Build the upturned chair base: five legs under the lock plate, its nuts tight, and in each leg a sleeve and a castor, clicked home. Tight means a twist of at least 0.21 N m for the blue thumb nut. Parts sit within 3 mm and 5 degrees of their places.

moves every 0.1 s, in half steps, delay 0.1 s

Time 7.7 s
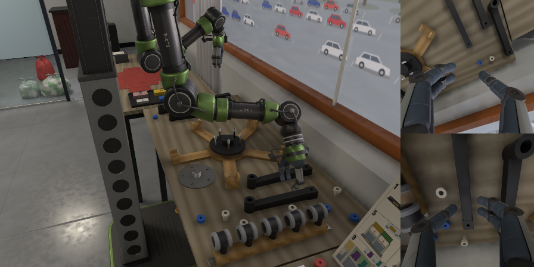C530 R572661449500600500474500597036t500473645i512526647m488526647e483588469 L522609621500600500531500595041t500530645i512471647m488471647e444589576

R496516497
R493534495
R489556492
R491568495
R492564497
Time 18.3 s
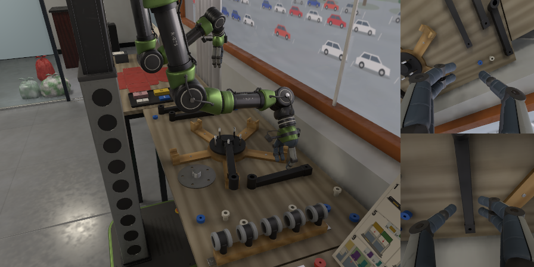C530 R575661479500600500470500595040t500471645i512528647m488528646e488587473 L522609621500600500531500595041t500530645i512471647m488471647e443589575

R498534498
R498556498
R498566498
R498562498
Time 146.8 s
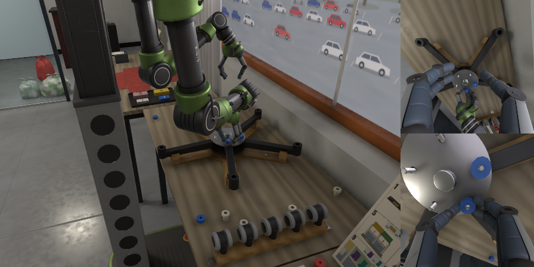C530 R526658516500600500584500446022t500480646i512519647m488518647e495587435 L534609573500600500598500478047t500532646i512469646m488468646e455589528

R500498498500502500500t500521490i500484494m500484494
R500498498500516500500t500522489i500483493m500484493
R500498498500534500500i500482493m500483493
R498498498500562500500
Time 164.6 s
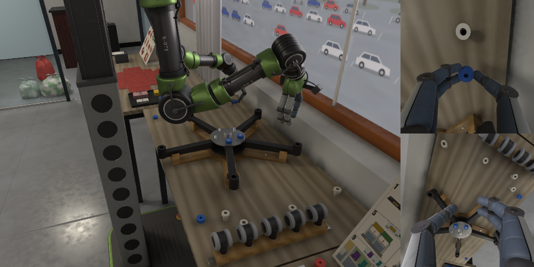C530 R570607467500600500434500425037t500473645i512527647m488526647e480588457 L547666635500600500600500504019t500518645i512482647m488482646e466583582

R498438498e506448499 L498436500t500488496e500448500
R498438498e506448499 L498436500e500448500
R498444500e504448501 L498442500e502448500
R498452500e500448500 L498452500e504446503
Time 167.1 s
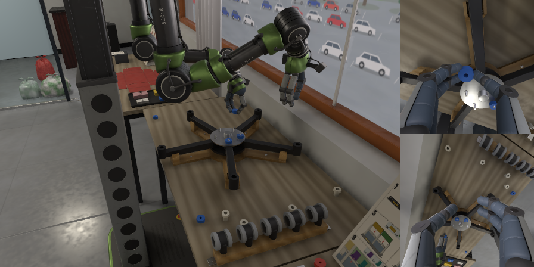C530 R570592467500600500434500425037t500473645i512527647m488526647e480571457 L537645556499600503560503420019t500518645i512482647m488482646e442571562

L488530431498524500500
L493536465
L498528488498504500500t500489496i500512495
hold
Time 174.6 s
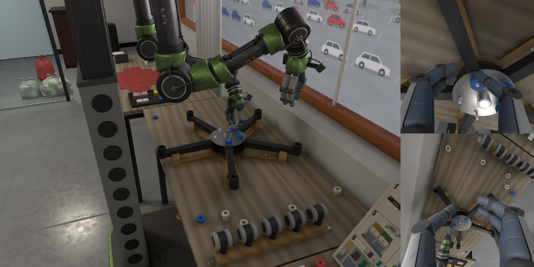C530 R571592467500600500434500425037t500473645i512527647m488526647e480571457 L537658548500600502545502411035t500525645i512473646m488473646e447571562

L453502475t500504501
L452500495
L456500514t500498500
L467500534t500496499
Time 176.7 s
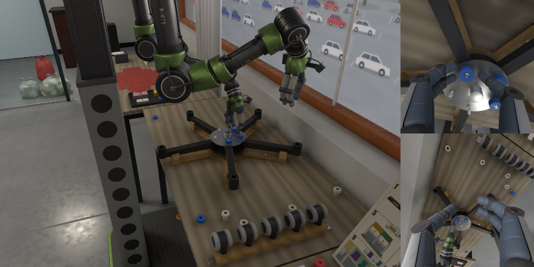C530 R570592467500600500434500425037t500473645i512527647m488526647e480571457 L535658542499600502545502411038t500528646i512473646m488473646e447571562

Lt500496499i500502500m500502500
Lt500484495i500512497m500511497
Lt500495500i500505500m500504500
Lt500502501
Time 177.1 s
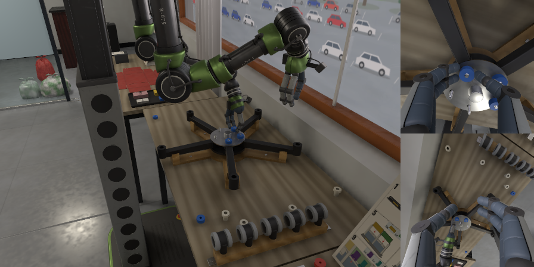C530 R570592467500600500434500425037t500473645i512527647m488526647e480571457 L535658542499600502545502411022t500520644i512481645m488480645e447571562

L498498502i500502501m500497501
Lt500488496i500507498m500508498
Lt500473488i500518493m500519493
Lt500472486i500519491m500521492
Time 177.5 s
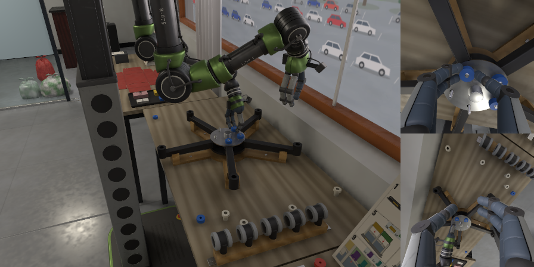C530 R570592467500600500434500425037t500473645i512527647m488526647e480571457 L535658542499600502545502411020t500520645i512484646m488481646e447571562

Lt500475487i500517492m500518492
L498498502500512500500t500473487i500518492m500520492
L498498502500530500500t500472486i500520491m500522491
L498498502500562500500t500473486m500521491
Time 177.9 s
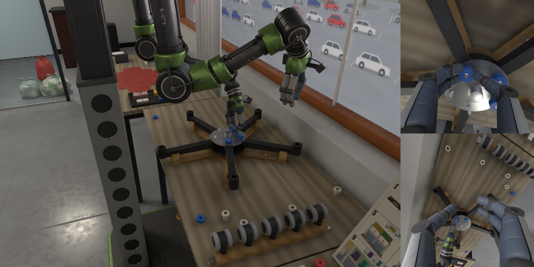C530 R570592467500600500434500425037t500473645i512527647m488526647e480571457 L535658542499600502542502409017t500518644i512486645m488482645e447571562

L498498500500594500500t500473487i500519492m500520492
L498498500500618500500
L498498500500630500500
L498498500500634500500t500474487i500518492
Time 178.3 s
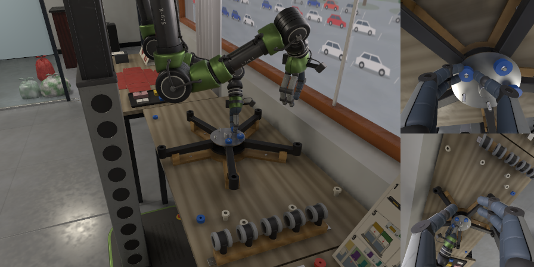C530 R570592467500600500434500425037t500473645i512527647m488526647e480571457 L535658541501600503488503401017t500518644i512486645m488483645e455571562

L498498500500636502500
L498496500500636502500
L498496500500636502500
L500498500500636502500
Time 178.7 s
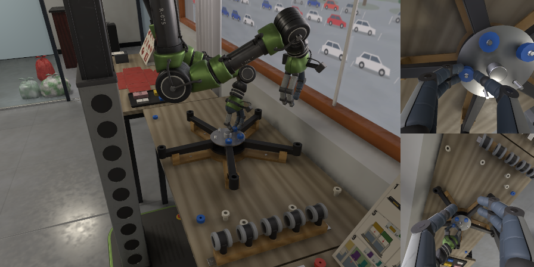C530 R570592467500600500434500425037t500473645i512527647m488526647e480571457 L535658541503600502420503440017t500518644i512486645m488483645e467568560

L500496500500636502500t500475488m500519492
L500496500500636502500
L498496500500636502500
L498496498502630502500
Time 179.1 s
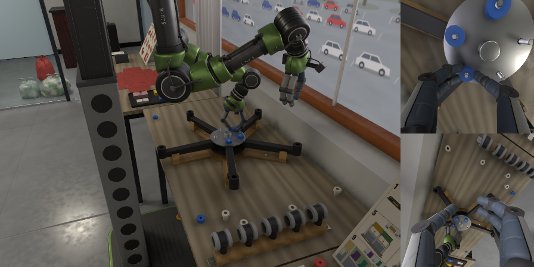C530 R570592467500600500434500425037t500473645i512527647m488526647e480571457 L534658541503600499401503514017t500518644i512485645m488483645e473566556

L498496500502618500500
L502496502502590500500i500515494m500521492
Li500510496
L504496503500524498500m500520492
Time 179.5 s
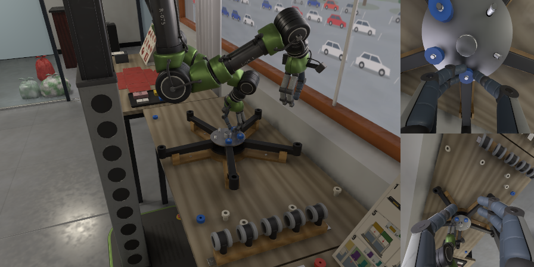C530 R570592467500600500434500425037t500473645i512527647m488526647e480571457 L533658541501600498428502569015t500518644i512490644m488481646e471567553

L506496503500510498500t500476489i500508497
hold
Lt500478490i500508497m500519493
Li500507497
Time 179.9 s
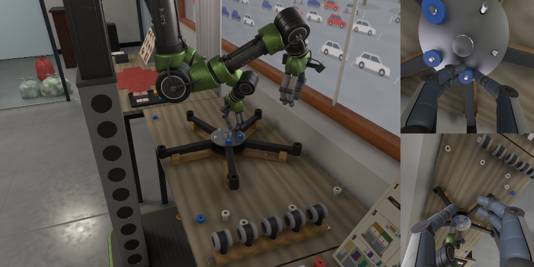C530 R570592467500600500434500425037t500473645i512527647m488526647e480571457 L533658541501600498431502573015t500517644i512490644m488481646e470567553

Lt500487495i500504498m500512496
Lt500498500i500501500m500502500
Lt500501500i500499500m500499500
Lt500502500i500498500m500498500
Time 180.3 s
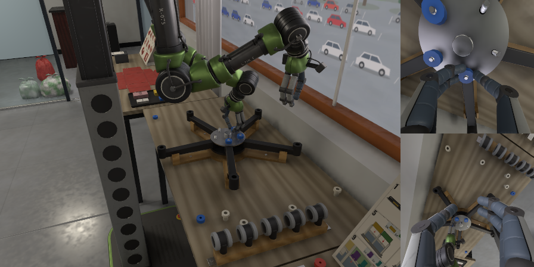C530 R570592467500600500434500425037t500473645i512527647m488526647e480571457 L533658541501600498432502573017t500519645i512489644m488480646e470567553

Lt500503499i500496500m500496500
Lt500505500i500490501m500494500
Lt500507500i500485502m500494500
Lt500507501i500484502m500497500
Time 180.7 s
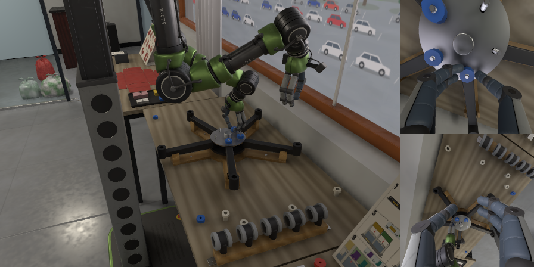C530 R570592467500600500434500425037t500473645i512527647m488526647e480571457 L534658541501600498432502574027t500524645i512483645m488475646e470567553

Lt500503501i500491501
Li500498500
L496498499500490500500i500501500
L498494500500462500500
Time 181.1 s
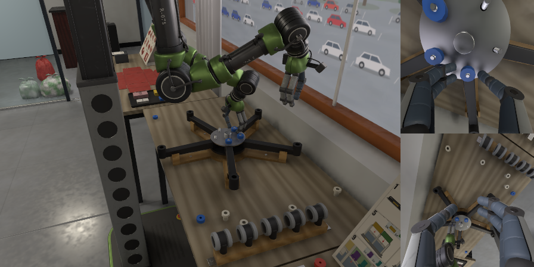C530 R570592467500600500434500425037t500473645i512527647m488526647e480571457 L534658541501600498432502574038t500528646i512472646m488473646e470567553

L500490500500434500500
L500488500500416500500
L500490502500412500500
L500498500502410502500
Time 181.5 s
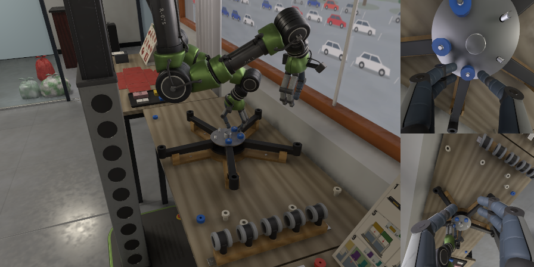C530 R570592467500600500434500425037t500473645i512527647m488526647e480571457 L535656541502600499410502543037t500528646i512473646m488473646e472566554

L500506500501410504500
L500510500499410504500
L498510502500422502500
L498506502500448502500
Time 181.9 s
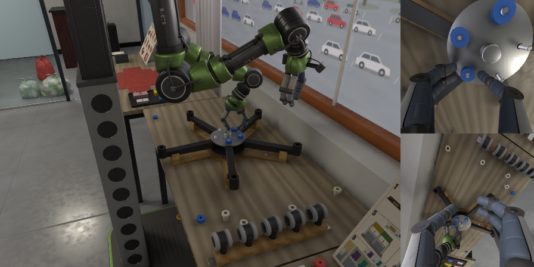C530 R570592467500600500434500425037t500473645i512527647m488526647e480571457 L535657541500600500400500491037t500528646i512473646m488473646e475565556

hold
hold
hold
hold
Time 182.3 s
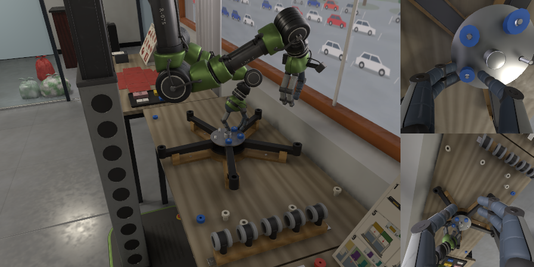C530 R570592467500600500434500425037t500473645i512527647m488526647e480571457 L535658541499600500403499475037t500528646i512473646m488473646e475565557

L498498502t500493500i500506500m500506500
Lt500496499i500502500m500502500
Lt500487496i500509498m500509498
Lt500495500i500504500m500504500
Lt500502501
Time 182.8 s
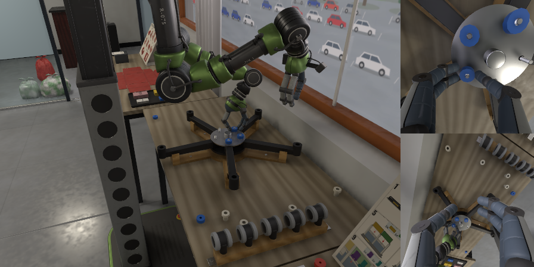C530 R570592467500600500434500425037t500473645i512527647m488526647e480571457 L535658541499600500403499475024t500521644i512479645m488479646e475566557

Li500502501m500503501
Li500503501m500498501
Lt500492498i500504499m500504499
Lt500477491i500514494m500515494
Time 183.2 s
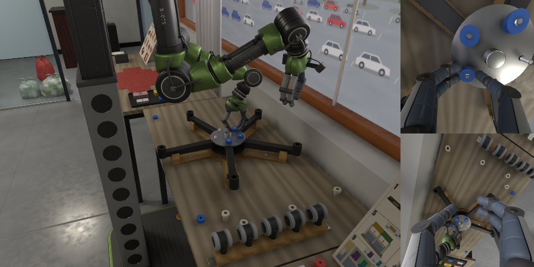C530 R570592467500600500434500425037t500473645i512527647m488526647e480571457 L535658541499600500403500475025t500523645i512482647m488480647e475566557

Lt500466483i500523489m500526489
Lt500468482i500522490m500526488
Lt500470484i500521491
L500498502500506498500t500472485i500520491m500525489
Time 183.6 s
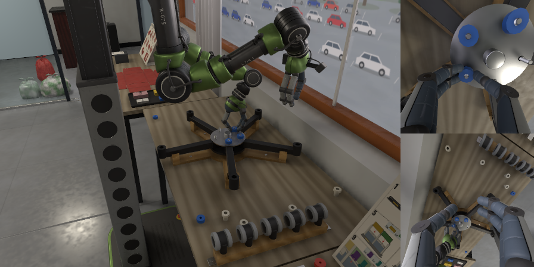C530 R570592467500600500434500425037t500473645i512527647m488526647e480571457 L534658541499600500403499475017t500518644i512485645m488482646e475566557

L500498502498522498500t500473486i500519492m500524490
L500498502500546500500i500518492
L500498502500574500500m500523490
L498498502500592500500t500474487
